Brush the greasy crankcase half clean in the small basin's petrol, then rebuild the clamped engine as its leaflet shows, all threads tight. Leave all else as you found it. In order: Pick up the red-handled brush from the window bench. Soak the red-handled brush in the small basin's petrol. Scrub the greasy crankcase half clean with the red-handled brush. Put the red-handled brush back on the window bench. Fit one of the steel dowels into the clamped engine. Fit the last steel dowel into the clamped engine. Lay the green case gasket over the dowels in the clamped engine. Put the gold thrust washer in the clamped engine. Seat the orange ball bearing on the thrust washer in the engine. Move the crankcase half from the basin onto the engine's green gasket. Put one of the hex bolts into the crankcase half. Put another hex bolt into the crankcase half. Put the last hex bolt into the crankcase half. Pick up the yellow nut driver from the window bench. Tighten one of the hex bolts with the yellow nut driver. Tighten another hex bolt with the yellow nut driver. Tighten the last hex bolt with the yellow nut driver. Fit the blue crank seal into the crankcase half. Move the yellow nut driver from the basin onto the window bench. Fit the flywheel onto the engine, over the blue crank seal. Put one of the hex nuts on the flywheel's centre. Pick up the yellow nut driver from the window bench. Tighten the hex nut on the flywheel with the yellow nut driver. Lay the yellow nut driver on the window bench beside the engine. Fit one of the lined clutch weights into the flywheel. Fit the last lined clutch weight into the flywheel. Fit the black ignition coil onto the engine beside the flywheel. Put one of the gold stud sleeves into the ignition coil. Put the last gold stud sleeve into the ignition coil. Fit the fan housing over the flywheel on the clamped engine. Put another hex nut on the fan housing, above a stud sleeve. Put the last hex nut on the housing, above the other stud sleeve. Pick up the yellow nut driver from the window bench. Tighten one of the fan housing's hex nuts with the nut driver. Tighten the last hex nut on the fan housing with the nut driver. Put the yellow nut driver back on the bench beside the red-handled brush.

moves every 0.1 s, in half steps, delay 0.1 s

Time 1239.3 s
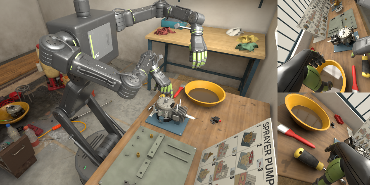C537 R534653457498600500577501437071t515489623i516605624m506544581r490540566l478539559e488602401 L572610464500600500499500600059t514490624i521416625m504416625r487417621l472415609e534562552

hold
Rm500500498
hold
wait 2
R496466496500504500500t500511501i499484501
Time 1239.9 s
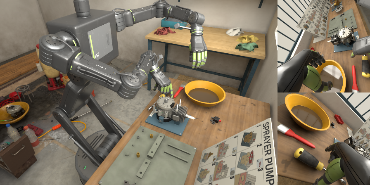C537 R534653457498600500577501437072t515488623i516605624m506544574r490540566l478539559e488602401 L572610464500600500499500600059t514490624i521416625m504416625r487417621l472415609e534562552

R495430491500510498500i499484500
R494408479500514498500t500513500i500487495e521448490
R494402461500516500500t500510495i501487482e527420475
R492406441500518500500t500512488i501489484e519408452
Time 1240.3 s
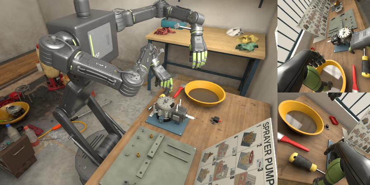C537 R533641455499600501573501432051t515500624i515588623m506544574r490540566l478539559e490597399 L572610464500600500499501600059t514490624i521416625m504416625r487417621l472415609e534562552

R488420422500518500500t501512484i501490490e508406439
R486440406498518500500t501511487i501491498e495410427
R484458398498516500500t501512494i500495500e482414420
R483472392500516500500t500505499i500499500e470416417 Le500500500
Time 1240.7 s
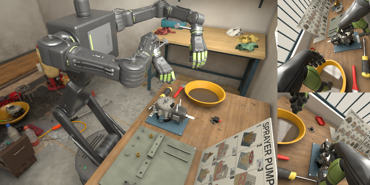C537 R532624439500600500564500423027t516516608i517573608m506544574r490540566l478539559e492577385 L572610464500600499499501600059t514490624i521416625m504416625r487417621l472415609e534562552

R483484390500518500500t500502499i501495499m500500499r500500499l501500499e462422422
R481496390500518500500i500498500m500499500r500499500l501500500e455432429
R481504390500518502500t501502499r500500501e449458428
R481512390500518502500i500498500r500501500e448490434
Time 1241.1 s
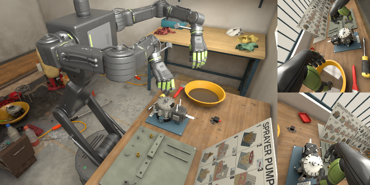C537 R529621415501600500553500415019t516522606i517568607m506544574r490540566l479539559e484560367 L572610464500600500499500600059t514490624i521416625m504416625r487417621l472415609e534562552

R483516392500516500500t500507498i501493497m500500498r500501498l500501498e444504434
R483522392498516500500t500501500i500501500m500501500r500500499l500501500e444510440
R483524392498516500500r500499501l500500501e445514448
R483526394498518500500e445516452
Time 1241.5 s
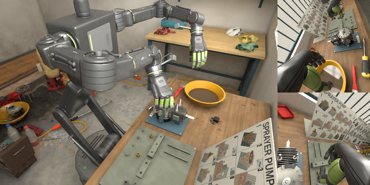C537 R525625391500600500542500409012t517527605i518565606m506543573r490541565l479540558e471559353 L572610464500600499499501600059t514490624i521416625m504416625r487417621l472415609e534562552

R483526396500518500500e446514458
R483530396500516500500e446514462
R483528394498516498500e449512469
R481528395498516498500e453514473
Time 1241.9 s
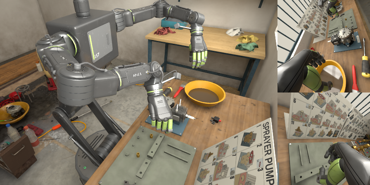C537 R523631367500600500529500404017t517525606i517569607m506544574r490540566l479539560e458562343 L572610464500600499499501600059t514490624i521416625m504416625r487417621l472415609e533562552

R483526396498516500500e456512477
R483528394498518500500e462512482
R483530396498518500500
R485526396498516498500
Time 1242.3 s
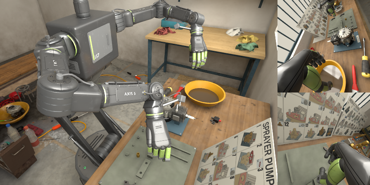C537 R519638343500600499517499401017t517525606i517569607m506544574r490540566l479539560e448565337 L572611464500600500499500600059t514490624i521416625m504416625r487417621l472415609e533562552

R483530396500516498500
R485530396498518500500e490516497
R486536406498516500500e500516500
R490546437498512498500e510524505 Le500494498
